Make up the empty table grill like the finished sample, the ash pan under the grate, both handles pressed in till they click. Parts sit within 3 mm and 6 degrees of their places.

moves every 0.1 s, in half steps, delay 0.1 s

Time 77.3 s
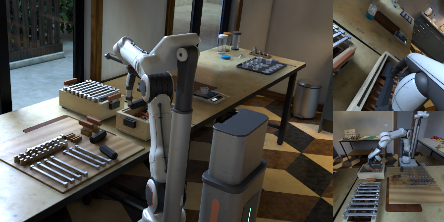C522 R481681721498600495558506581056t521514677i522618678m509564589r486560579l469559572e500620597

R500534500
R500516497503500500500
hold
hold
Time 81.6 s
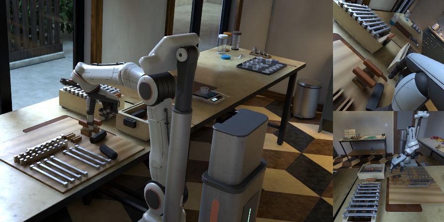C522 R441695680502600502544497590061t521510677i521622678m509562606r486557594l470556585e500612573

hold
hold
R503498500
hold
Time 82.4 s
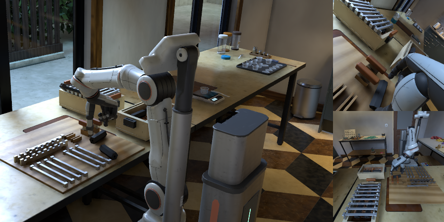C522 R441701680501600501544498590064t521508677i521625678m509562606r486557594l470555585e499612574

R501530499
R501516499
hold
hold
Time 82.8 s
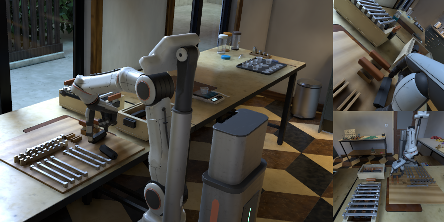C522 R441705679501600502544498590064t521508677i521625678m509562606r486557594l470555585e499613574

Rt500502500i500498500
Rt500508500i500492500
Rt500511500i500488500
Rt500511500i500489500
Rt500501500i500498500
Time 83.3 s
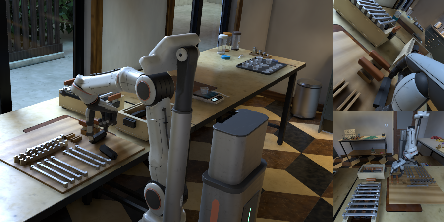C522 R441705679501600502544498590056t521514677i521619678m509562606r486557594l470555585e499613574

Rt500507500i501493500m500500496r500501497l500500497
Rt501513499i502487499m500499495r500500496l501500496
Rt501514499i501486499r500500496
Rt501516499i501484499m500500495r500500496l501501496
Rm500500495r500500496
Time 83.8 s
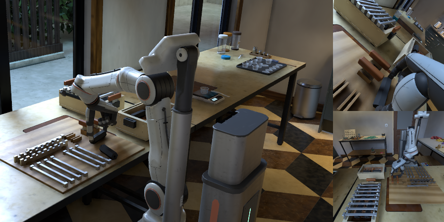C522 R441705679501600502544498590054t521514677i521618678m509561601r486557590l471556581e499613574

Rr500500496l500501497
Rt501516499m500500496r499501496l500501497
Rm500500496r499501496l500501497
R501494501
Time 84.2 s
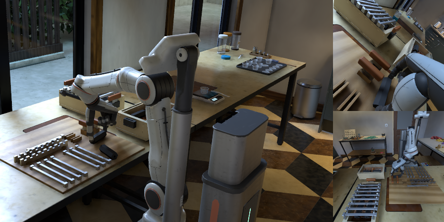C522 R441705679501600502544498590054t521514677i521618678m509562595r486558585l470557576e499613574

R501474501m500501496r500501496l500501497
R504446501
R514422508
R526408519500502500500m500501498r500502499l500501499
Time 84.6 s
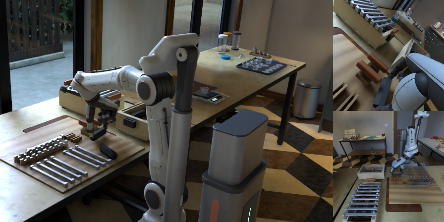C522 R442697680501600502544498590055t521514677i521618678m509563590r486558581l469559573e501612573

R541408532
R557418545500504500500
R569436556500506500500r499502499
R576450559
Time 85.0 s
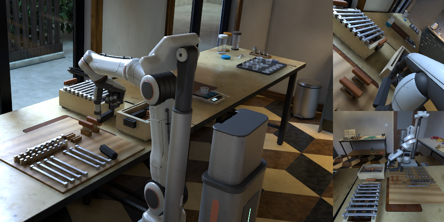C522 R452679688501600502547498588055t521514677i521618678m509564589r486560580l469559572e503612573

R580464564501506499500
R583472566501506499500
R586482569501506499500
R587488568503506500500
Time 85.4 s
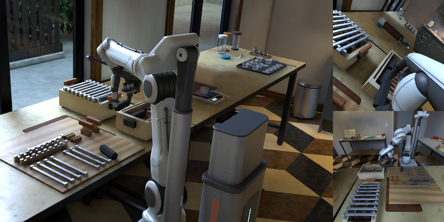C522 R470671702501600501550499587055t521514677i521618678m509564589r485561579l469560572e504613579

R586496566503506500500
R587502568501506499500
R586508569501508499500
R583512566504508498500
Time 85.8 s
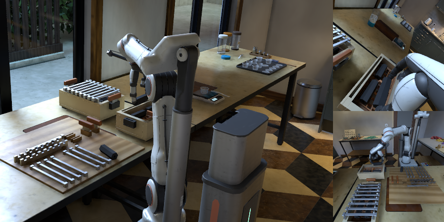C522 R489671717501600500554500584055t521514677i521618678m509564589r485561579l469560572e505616589

R582518565504506498500
R577524561501504499500
R563532550501504499500
R545536534504504498500
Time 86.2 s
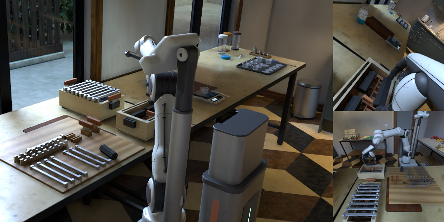C522 R507676731501600500557500582055t521514677i521618678m509564589r485561579l469560572e508620600

R520538516
R506540503
R497526497
hold
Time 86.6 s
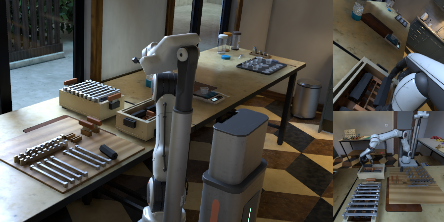C522 R511685734501600501558498581055t521514677i521618678m509564589r485561579l469560572e508621601

hold
hold
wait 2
R500498497
R500502497497500500500
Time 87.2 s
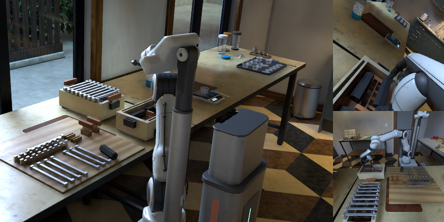C522 R511685734502600502558498581055t521514677i521618678m509564589r485561579l469560572e508621601

R500514497
R500526500
R499526499
R500522497
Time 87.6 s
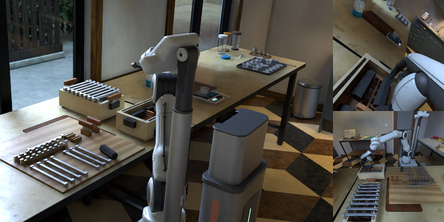C522 R511690734502600500558499581055t521514677i521618678m509564589r485561579l469560572e508621602

R500516497
R500510497
R500504497
hold
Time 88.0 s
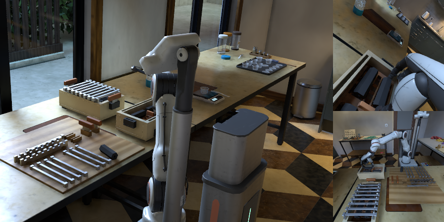C522 R511693734502600500558499581055t521514677i521618678m509564589r485561579l469560572e508621602

hold
Rt501512499i501488499
R501500499t500504500i500496500
R501498499t500499500i500501500
Rt500499500
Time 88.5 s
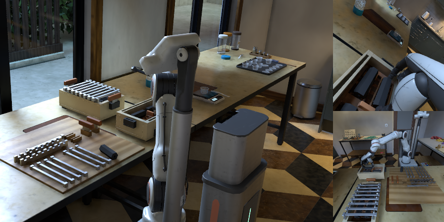C522 R511693734502600501558499581058t521512677i521619678m509564589r485561579l469560572e508621602

R499496499t500499500i500502500
Rt500498500i500502500
R498492496t500497500i500503500
R498486496i500503500
R500466497m500500501r500500501l500500501
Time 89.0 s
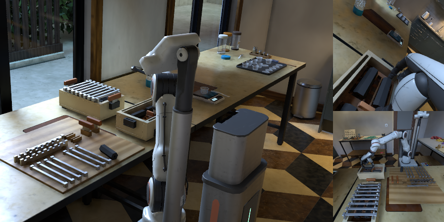C522 R511692734502600500558499581061t521510677i521622678m509564589r485561579l469560572e508621601

R500448497500502500500t501500500m500499508r500499502l500500504
R495442487500506500500t500501500m500497510r500497508l501497507
R486450476500512500500m500498511r500498505l502495506
R477462460500522500500m500500508r500498509l501497506
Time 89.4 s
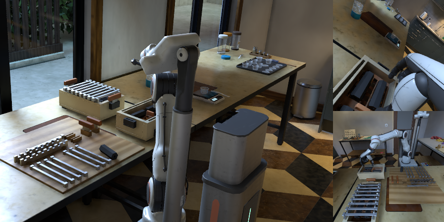C522 R510682733501600501561498579061t521510677i521623678m509561597r486559585l469557578e507620600

R468474446500530500500m500501506r500499507l501499505
R461484436500536500500r500499506
R459492435499538501500l501500502
R459496432499538501500m500500501r500500501
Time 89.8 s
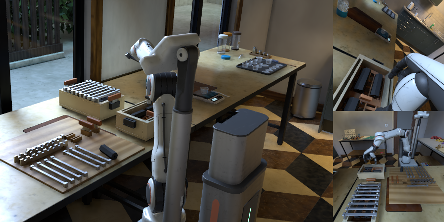C522 R503677721501600502578498563061t521510677i521623678m509562605r486557593l470555584e504618594

R459500432496538502500r500500501
R459502432496538502500l500500501
R461506434496538502500
R459508432496538502500
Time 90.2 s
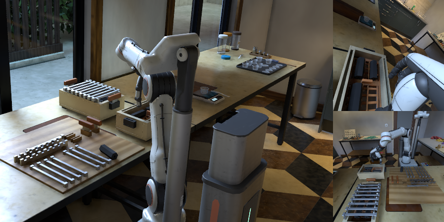C522 R494677707499600502592500538061t521510677i521623678m509562605r486557594l470555585e501617591

R459508432496538502500
R459508432497538500500
R459510432496538502500
R461512434496538502500
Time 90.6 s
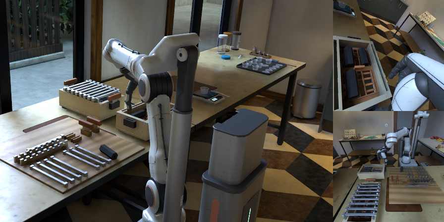C522 R485678693499600503599501510061t521510677i521623678m509562605r486557594l469555585e498617590

R461514434496540502500
R461516434497538503500
R459516432497538503500
R462516432496538502500
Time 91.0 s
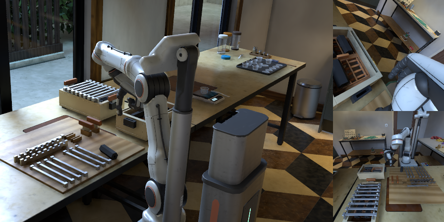C522 R476681679497600504598503481061t521510677i521623678m509562605r486557594l469555585e496617588

R459520432496540502500
R461522434497538503500
R461524431497538503500
R462526432497538503500
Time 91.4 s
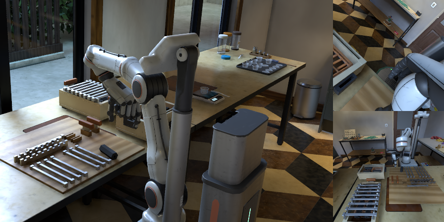C522 R467685665497600504589505454061t521510677i521623678m509562605r486557594l469555585e494617587

R461528434497538503500
R464532436497536503500
R468536440497534503500
R477538457497524503500
